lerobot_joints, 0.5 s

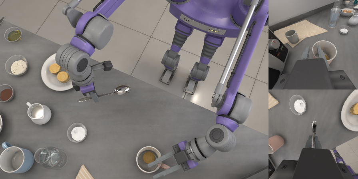R joints 8 43 74 11 79 38, 636 -231 107, 7 15 -99, -74 -66 -15, 9. L joints 1 42 97 55 45 -69, 772 58 96, 66 -56 -50, -64 -76 1, 28. Torso joints 282. Camera 818 23 951, -30 -16 -94, -43 90 -2
{"right_j1.pos": 8.2, "right_j2.pos": 42.6, "right_j3.pos": 74.4, "right_j4.pos": 10.6, "right_j5.pos": 79.4, "right_j6.pos": 38.1, "right_grip.pos": 11, "left_j1.pos": 1.3, "left_j2.pos": 42.2, "left_j3.pos": 97.5, "left_j4.pos": 54.8, "left_j5.pos": 44.8, "left_j6.pos": -68.6, "left_grip.pos": 35, "t1.pos": 282.4}

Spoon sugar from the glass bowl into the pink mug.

{"right_j1.pos": 5.8, "right_j2.pos": 37.6, "right_j3.pos": 74.8, "right_j4.pos": 16.5, "right_j5.pos": 77.1, "right_j6.pos": -1.1, "right_grip.pos": 0, "left_j1.pos": 2.4, "left_j2.pos": 31.8, "left_j3.pos": 101.5, "left_j4.pos": 66.4, "left_j5.pos": 54.0, "left_j6.pos": -56.8, "left_grip.pos": 35, "t1.pos": 282.5}
